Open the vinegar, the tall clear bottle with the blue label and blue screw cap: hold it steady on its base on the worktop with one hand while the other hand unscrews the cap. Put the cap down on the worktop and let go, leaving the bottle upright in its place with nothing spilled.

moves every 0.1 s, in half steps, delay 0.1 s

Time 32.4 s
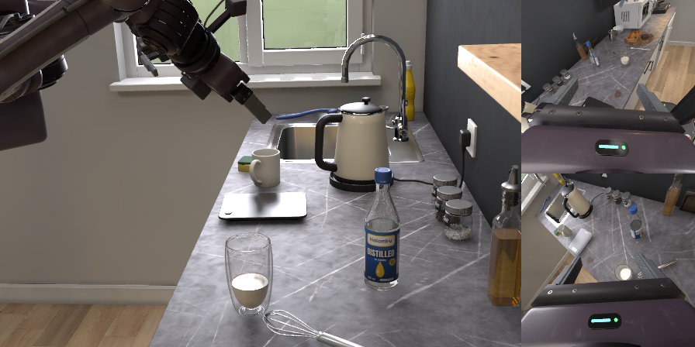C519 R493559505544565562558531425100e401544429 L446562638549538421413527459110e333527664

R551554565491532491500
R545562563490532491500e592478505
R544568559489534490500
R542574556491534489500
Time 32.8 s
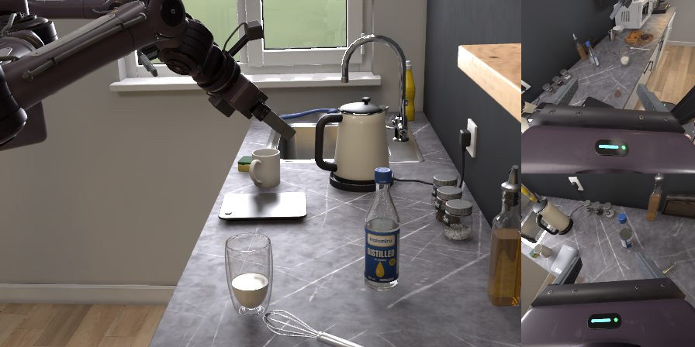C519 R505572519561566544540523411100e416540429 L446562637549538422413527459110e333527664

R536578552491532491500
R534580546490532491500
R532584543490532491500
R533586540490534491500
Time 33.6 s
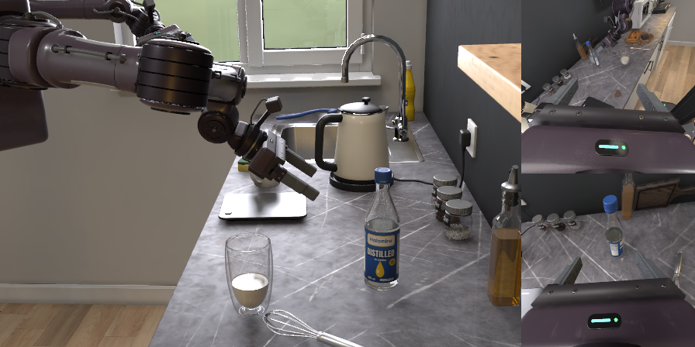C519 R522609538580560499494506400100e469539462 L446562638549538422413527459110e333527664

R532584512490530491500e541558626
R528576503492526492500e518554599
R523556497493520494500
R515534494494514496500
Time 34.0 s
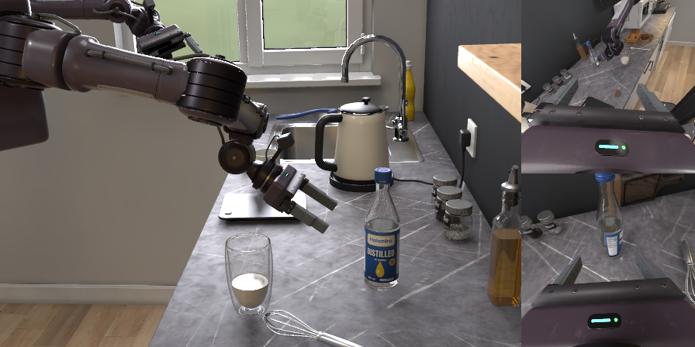C519 R529627541581554478473501404100e478550488 L446562638549538421413527459110e333527664

R506516493
R500506496
hold
R497498499
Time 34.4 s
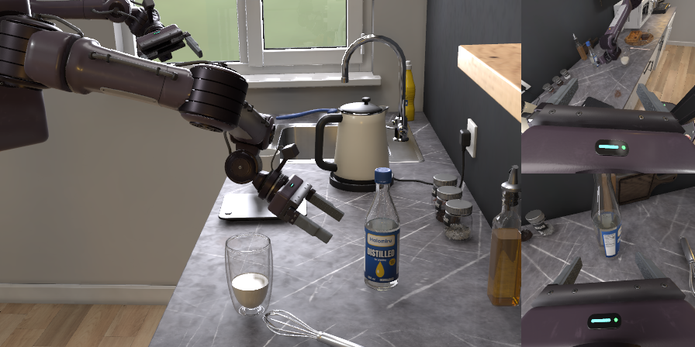C519 R531630540581553474469500405100e478553494 L446562638549538421413527459110e332527664

hold
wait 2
R496496500
hold
hold
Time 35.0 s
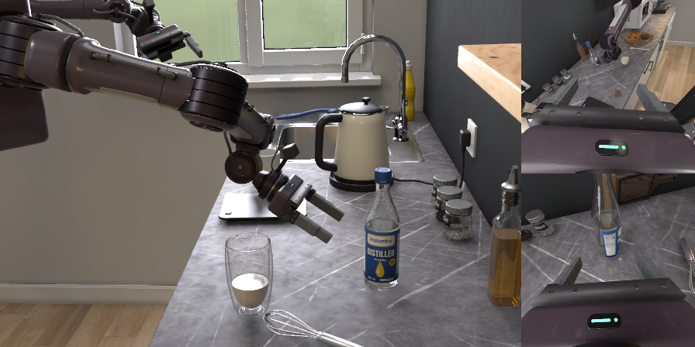C519 R531630540581553474469500405100e478553494 L446562638549538421413527459110e333527664

R499500498
R508504494
R522512490
R541528484
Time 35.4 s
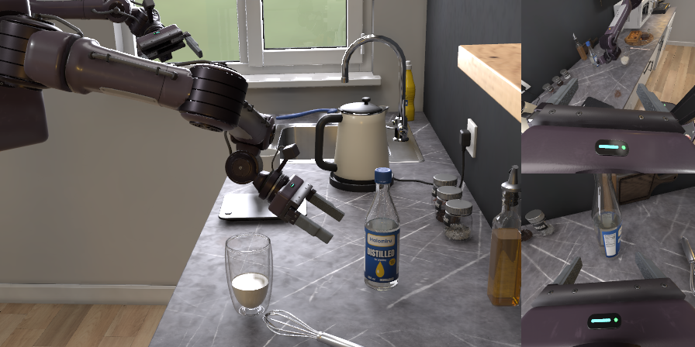C519 R532631540581553474469500405100e478553494 L446562638549538421413527459110e333527664

R557538481
R565540480
R565540480
R559536480
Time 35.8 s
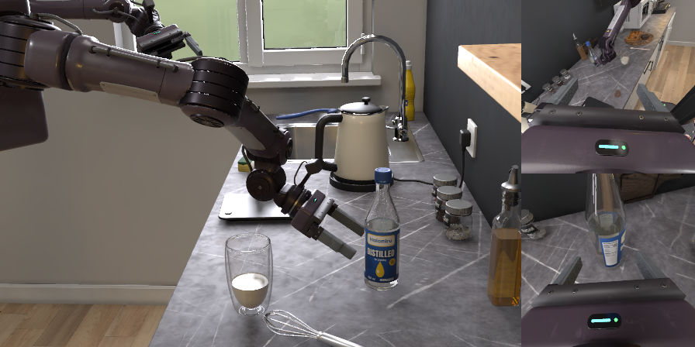C519 R543639536580553473469499405100e479551494 L446562638549538421413527459110e333527664

R549530483
R532520488
R518510492
R507504497
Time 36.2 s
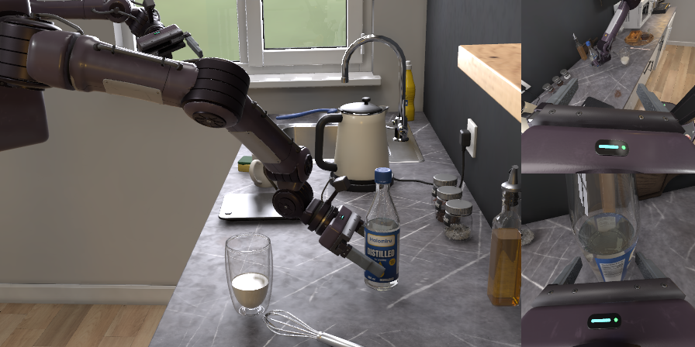C519 R555646532581553473469499405100e479552497 L446562638549538421413527459110e333527664

hold
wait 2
R497498499500500500460 L497498499500500500460
R497498499500500500460 L497498499500500500460
R497498499500500500460 L497498497500500500460
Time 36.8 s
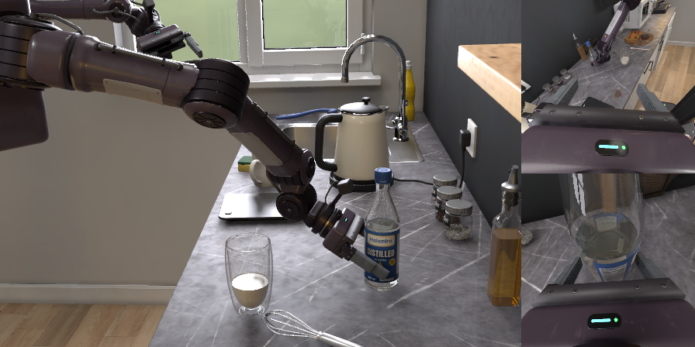C519 R556647532581553474469500405100e479552498 L446562638549538421413527459110e333527664

hold
R497498499500500500460 L497500499500500500460
R497498499500500500460 L497500499500500500473
R498496501502500499460
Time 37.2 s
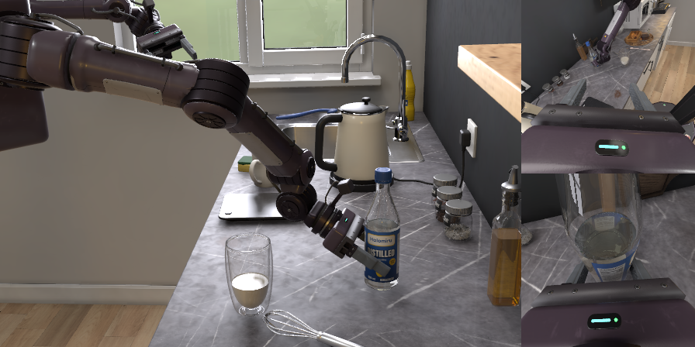C519 R556647532580553474469499405065e479552497 L446562638549538421413527459073e333527664

R498496501502500499490
R498498501500500500490
R498498501500500500490
R497494499 L501500497
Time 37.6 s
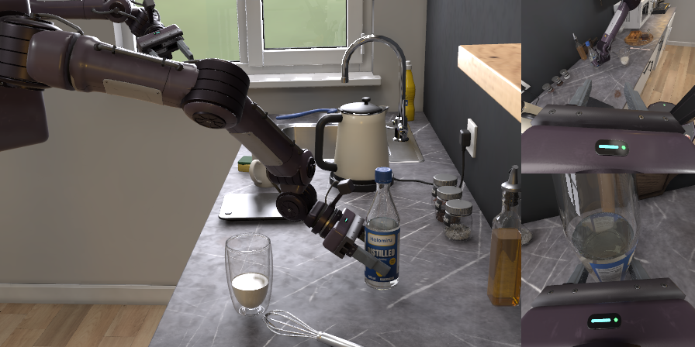C519 R556647532580553473469499405066e479552498 L446562637549538421413527459060e333527664

R497488499 L508502492
R495484504 L519506483502498504500
R489480509501496497500 L530510474503498507500
R476482519501488497500 L536512469501498508500
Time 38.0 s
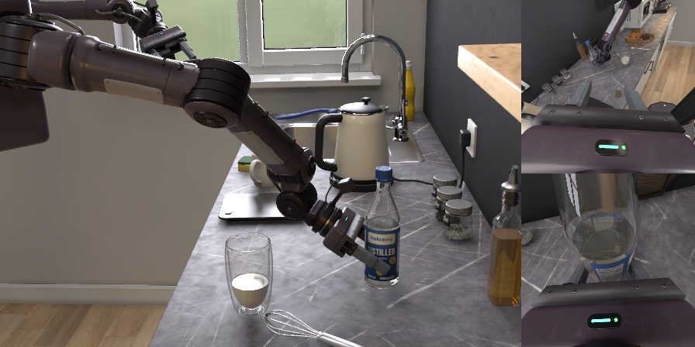C519 R556646532580554474469499405066e479552497 L449563636549539422413526459060e335527664

R464482531499478498500e504476498 L540514467501496508500
R453486547499472498500 L540514467501496508500
R445492557500468500500e501484497 L538514468501496508500
R440496562500466500500e500492489 L538516468501496508500
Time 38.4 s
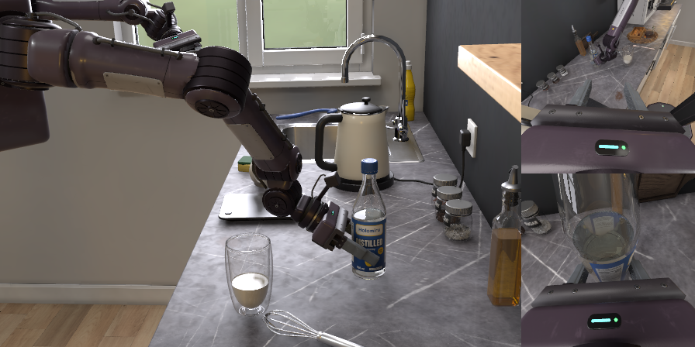C519 R549644539584553486484500401066e480547495 L458566629547544423412521458060e345527664

R437494561500464500500e500490489 L538516468501498508500
R437494561502464499500e499494494 L537516466501498508500
R437494561502464499500e500498500 L537518466503496507500
R437494561500464500500e501498502 L537518466503496507500
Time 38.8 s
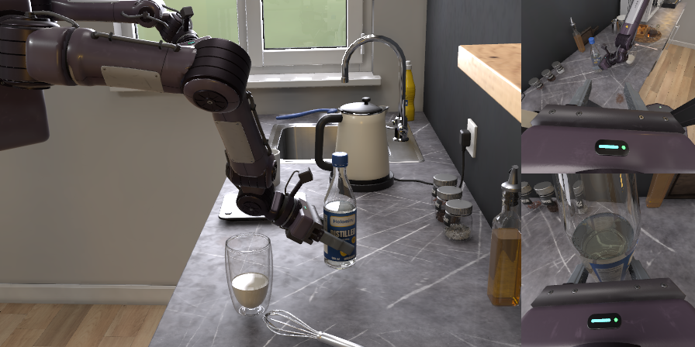C519 R536644553584553509511500401066e480544492 L468570622545547425411515456060e355527661

R437492561502462499500e501504502 L537518466501496508500
R436492563502462499500e501508506 L536518467501496508500
R435494561502464499500e500510511 L535518465501496508500
R434494562502464499500e499518507 L534520463501496508500
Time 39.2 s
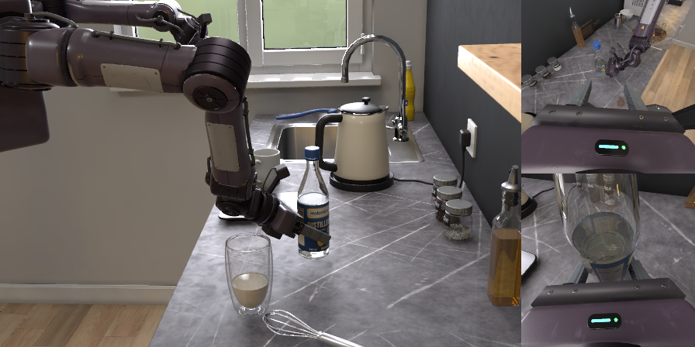C519 R523644566578554532538500407066e480544491 L478574614544552427412510454060e366528657

R433496560500464500500e497524503 L533522466503498507500
R437494556502466499500e496526502 L532522464503498507500
R448496545502472499500e496526502 L531524462501496508500
R462500532502480499500e497524503 L526524464501496508500
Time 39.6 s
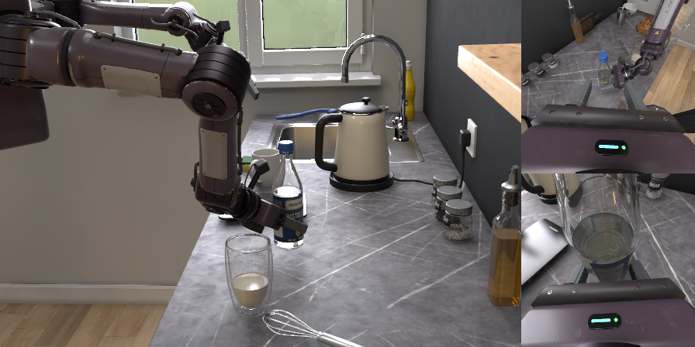C519 R510644579567553551561500421066e479548492 L486580606542556428412505453060e376529651

R475502522502486499500e497518503 L521522469502496505500
R484504514500492500500e497518503 L513518475502498504500
R491508504e496518502 L505512482
R494506501e497516503 L499506492501498502500
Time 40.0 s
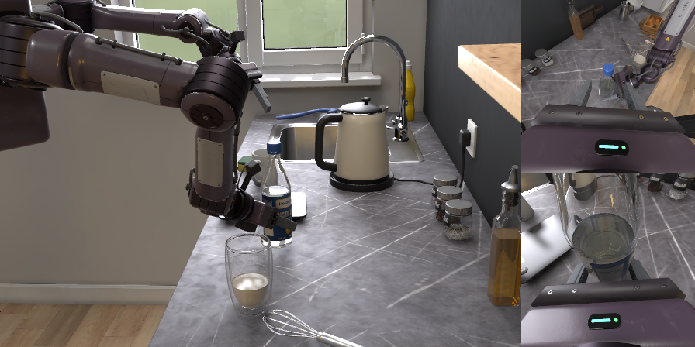C519 R505646585561553558569500428066e478551492 L492585599540558430413501451060e384531646

hold
L496496500500500500500
hold
hold
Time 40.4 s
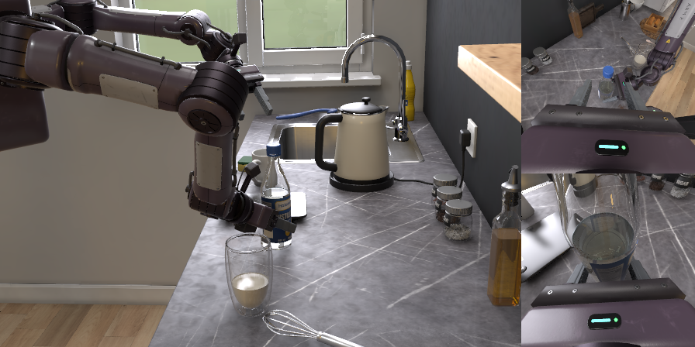C519 R505647585561553559569500428066e478553491 L493586598540559430413500450060e385531645

hold
hold
L491496500
hold
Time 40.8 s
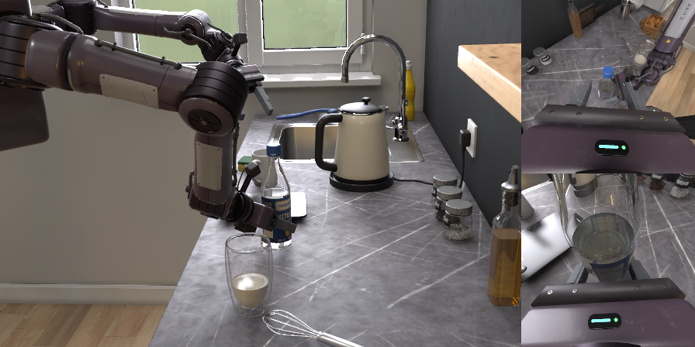C519 R505647585561553559569500428066e478553491 L493586598540559430413500450060e385531645

hold
L495500498
L500506489
L507518475
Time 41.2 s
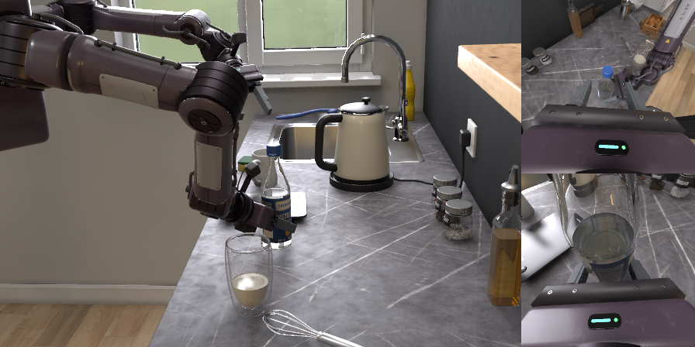C519 R505647585561553559569500428066e478553491 L492586598540559430413500450060e384531645

L517534455
L526546440
L528548440
L524540450
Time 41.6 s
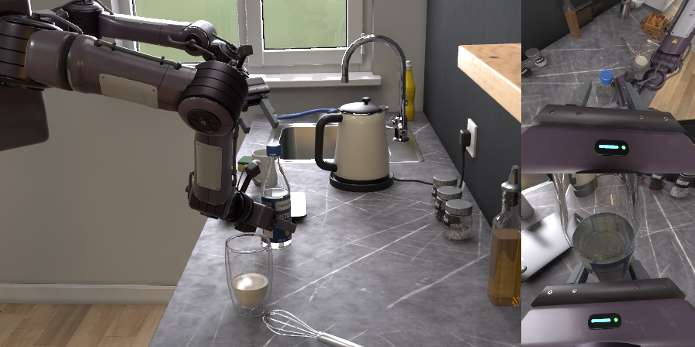C519 R505647585561553559569500428066e478553491 L497593589540559430413500451060e390535640

L515526465
L506516480
hold
hold
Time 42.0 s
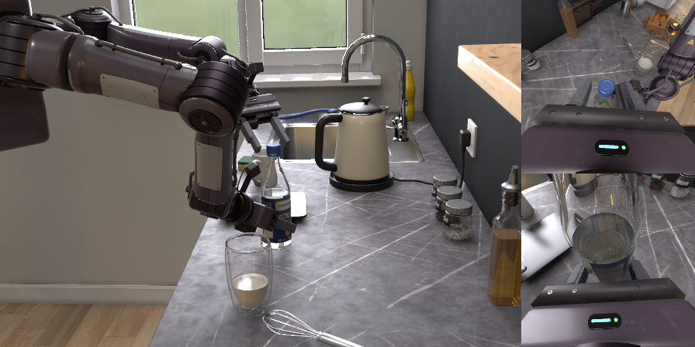C519 R505647585561553559569500428066e478553491 L501600580540559430413500451060e395539633

hold
L495498498
L495498498500500500460
L496498500500500500460
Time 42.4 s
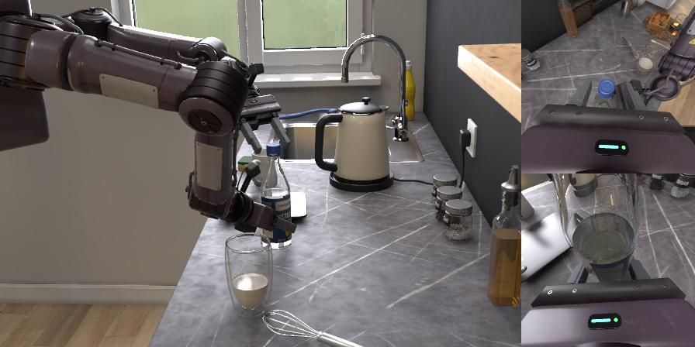C519 R505647585561553559569500428066e478553491 L501600580540559430413500450060e395540633

L496498500500500500460
L496498500500500500460
L496498500500500500460
L495498498500500500469
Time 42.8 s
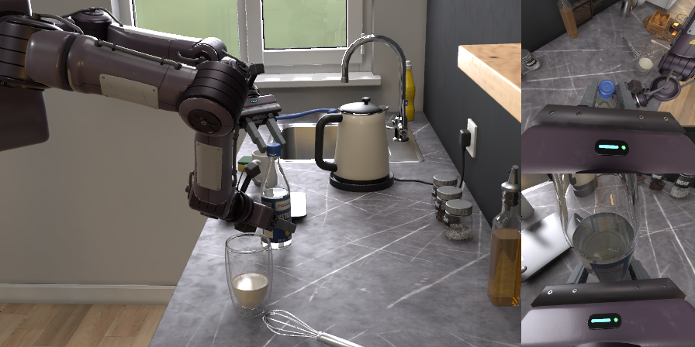C519 R504647585561553559569499428066e478553491 L502600580540559430413500450031e396540632

hold
L497498499500494500500
L500500500500484500500
L501500502499470498500
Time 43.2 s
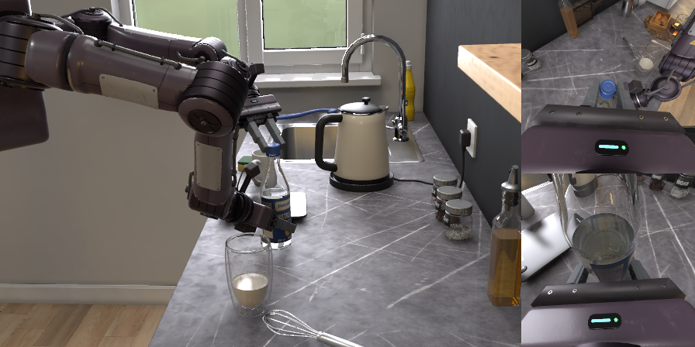C519 R504647585561553559570500428065e478553491 L502600580541559431414500449030e395540633

L500500504499458498500
L500500504499454498500
R496498500500502500500 L502498504499454498500
L501498502500454500500
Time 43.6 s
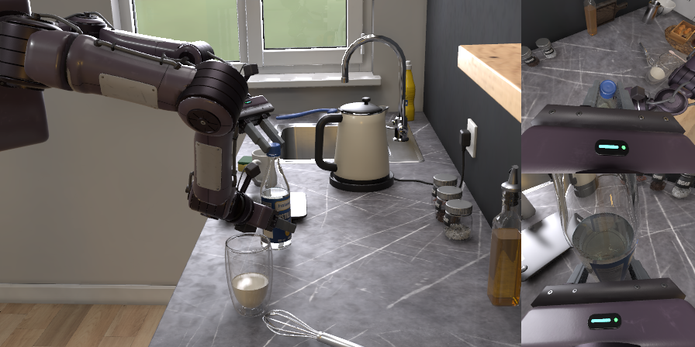C519 R504647585561553559570500428066e478553491 L502600581558559444430500428030e389543640

L499498503501454497500
L499498503501454497500
L500498504499456498500
L500498504502456499500
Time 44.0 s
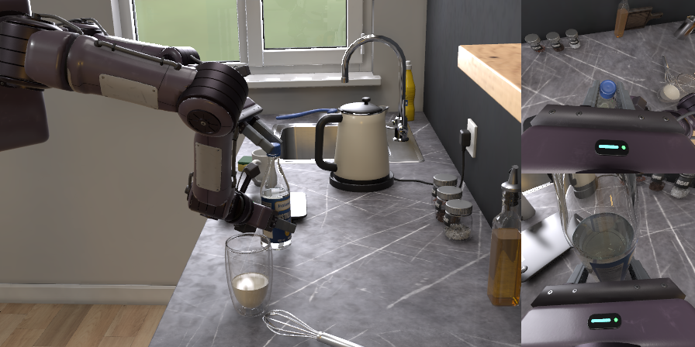C519 R504647585561552559569500428065e478553491 L503600581573559467459499409030e387547642

L500498504502456499500
L498498505502456499500
L498498505502456499500
L498498505502456499500
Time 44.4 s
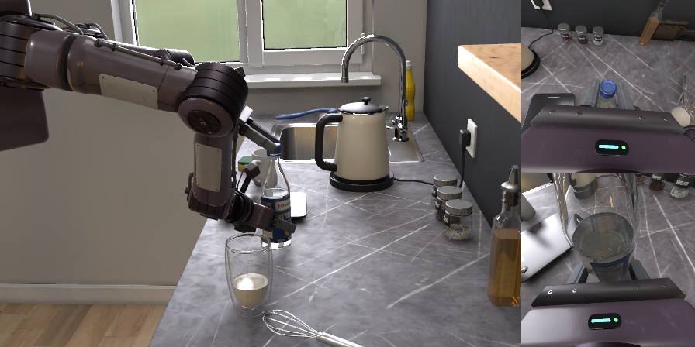C519 R504647585561552559569500428065e478553491 L503600582580559493492499400030e389550638

L497498503502456499500
L495498504502456499500
L495498504502456499500
L498498505502456499500
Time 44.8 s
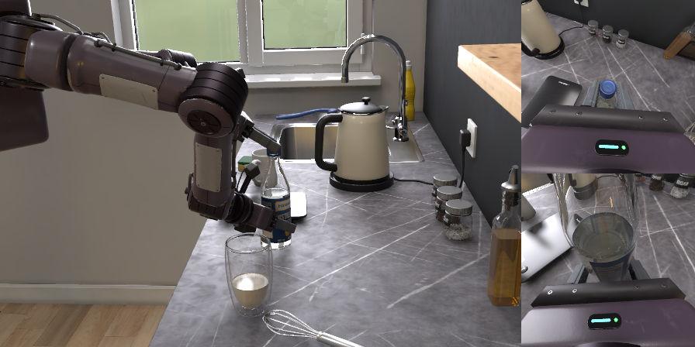C519 R504647585561552559569500428065e478553492 L503600582578559520525499403030e395555628

L496498506502458499500
L495498504502468499500
L495498504502478499500
hold
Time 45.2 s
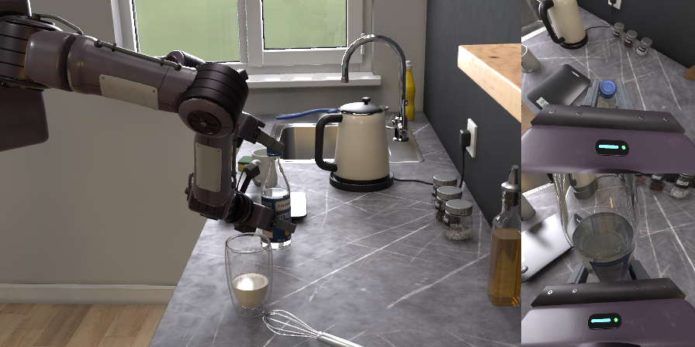C519 R504647585561552559569501428065e478553492 L503600583568559542553499415030e400561615

hold
hold
hold
L496500500503500501520
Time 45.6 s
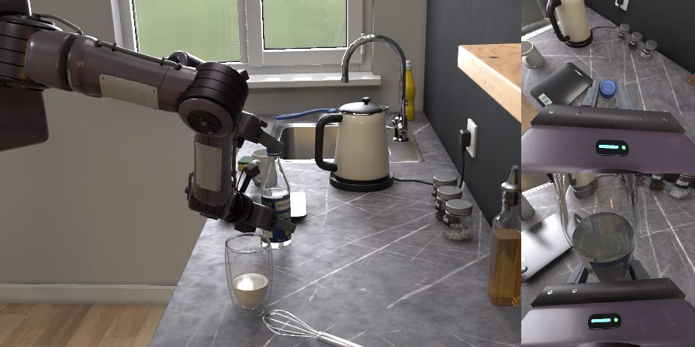C519 R504647585561552559569500428065e478553492 L503600583567559545557499418030e400562613

hold
hold
L496498502
L497496499502500499500
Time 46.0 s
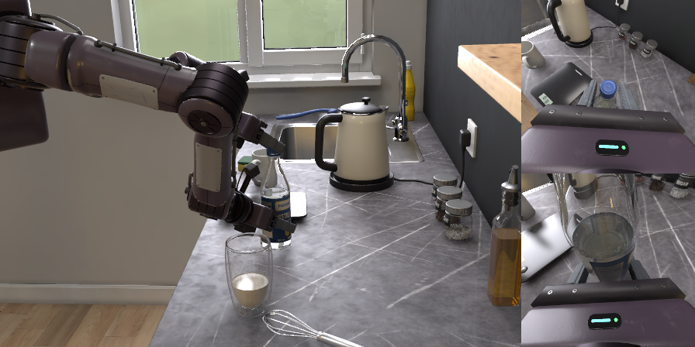C519 R504647585562552559569500428065e478553492 L503600583566559546557500418047e400562613

hold
L495498498500502500500
L496498500500510500500
L497498499500522500500
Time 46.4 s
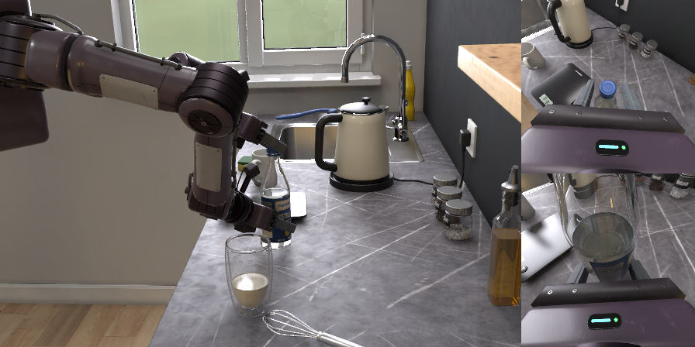C519 R504647585561552559569500428065e478553492 L503600583567559546556500417050e400561613

L497496499499542498500
L497496499499558498500e471456587
L497498499500566500500
L496498495500568500500
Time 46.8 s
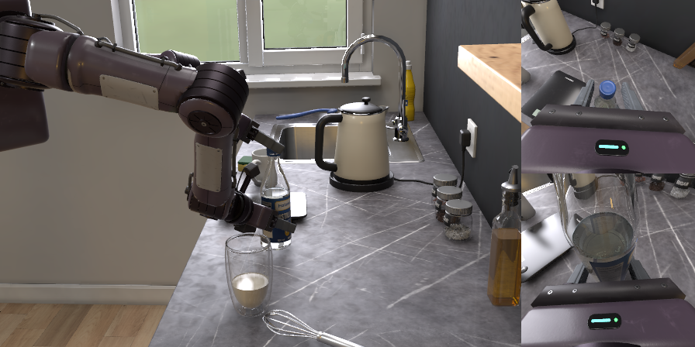C519 R504647585561552559569500428065e478553492 L503600583577559525530500405050e396555626

L495498493500568500500
L497498493498568501500
L498496495498568501500
L496496495500568500500
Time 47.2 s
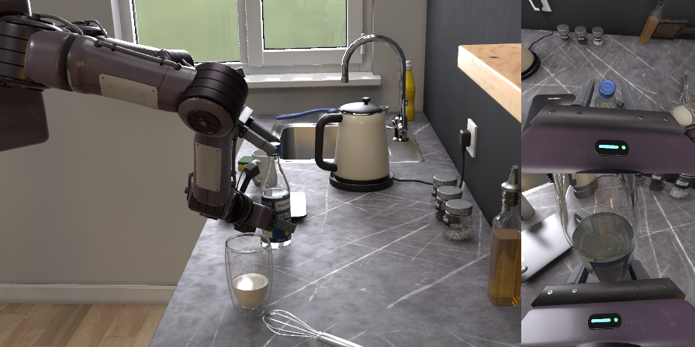C519 R504647585561552559569500428065e478553492 L503601581579559484480500402050e389547640

L494498496500566500500
L495496498499566498500
L492498497497568499500
L492498497498564501500
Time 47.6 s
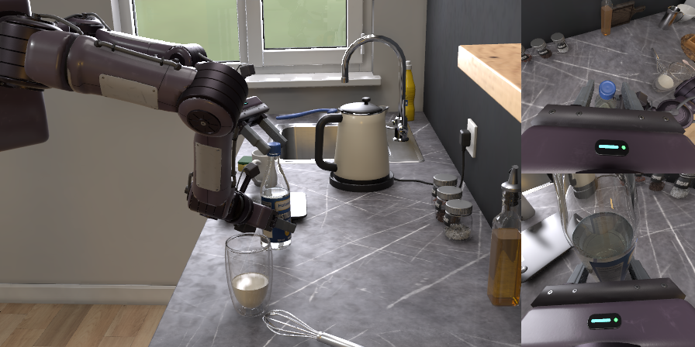C519 R504647585561552559569500428065e478553491 L503600581561559448435500424050e389543640

L492496497500548500500
L494494496500532500500
L493496499500516500500
hold
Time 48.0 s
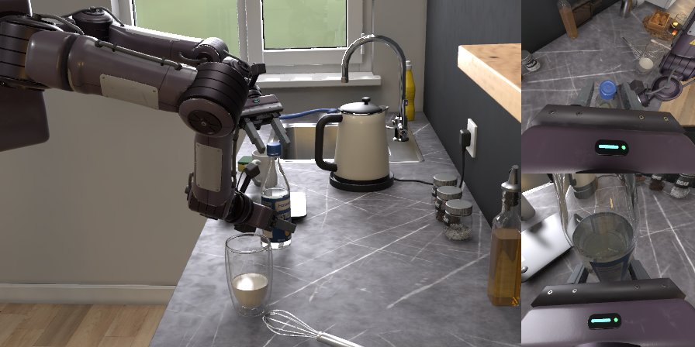C519 R504647585561552559569500428065e478553491 L502600580538559429411500453050e397539630

hold
hold
L495500498500500500460
L495500498500500500460
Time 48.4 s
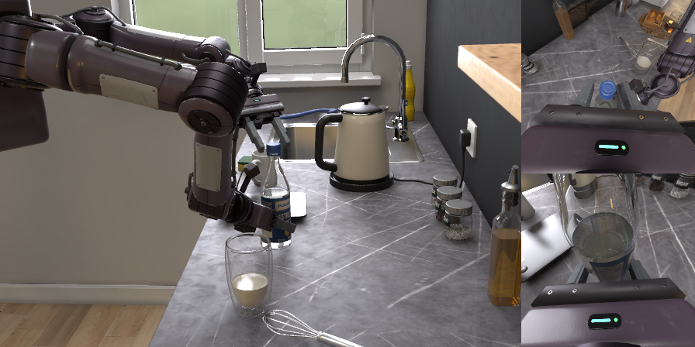C519 R504647585561552559569500428065e478553491 L502600580536559428411500455050e398539629

L496498500500500500460
hold
hold
L493498499500500500460
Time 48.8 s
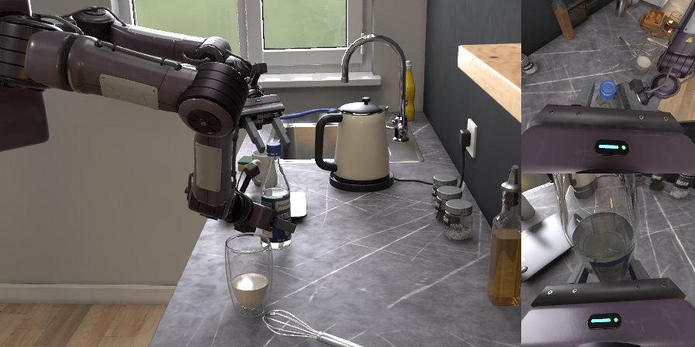C519 R504647585561552559569500428065e478553491 L502600580536559428411500455042e398539629

L493498499500500500469
hold
L496498500500498500500
L496498500500492500500
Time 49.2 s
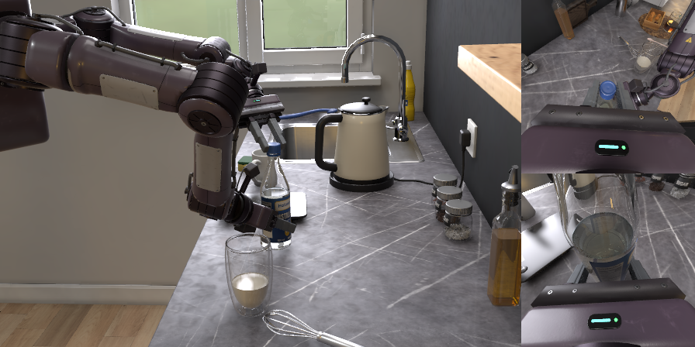C519 R504647585562552559569500428065e478553492 L502600580536559428411500455030e398539629

L496498502500482500500
L496498502498470501500
L497498503498458501500
L497498503500454500500
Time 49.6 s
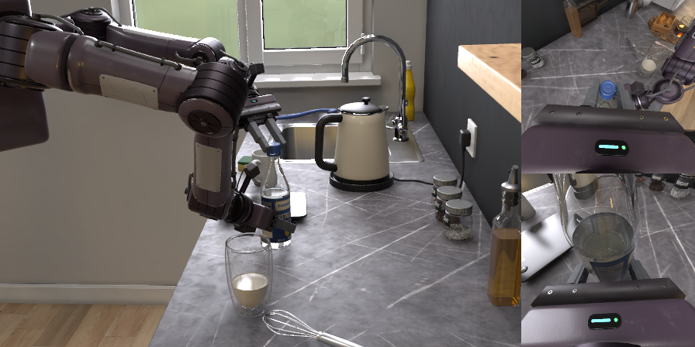C519 R504647585561552559569500428065e478553492 L503600580546559434417500444030e394540635

L496498502500454500500
L498498501500452500500
L497498503500452500500
L497498503497454499500
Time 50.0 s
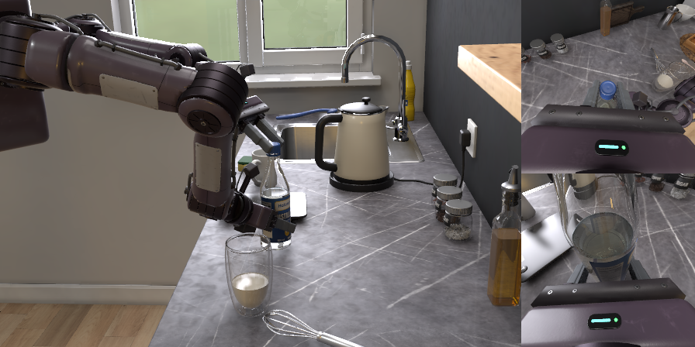C519 R504647585562552559569500428065e478553491 L503600581566559454443501418030e387544642

L497498503497454499500
L497498503500452500500
L497498503500452500500
L497498503500452500500
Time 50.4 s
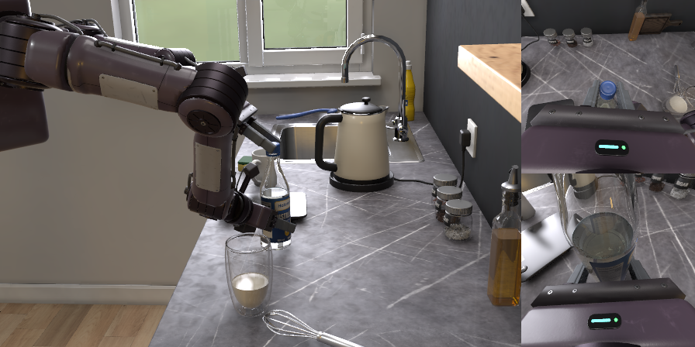C519 R504647585562552559569500428065e478553492 L503600582578559481476501403030e388547640

L497498503499454498500
L495498504499454498500
L495498504497452499500
L497498503499452498500
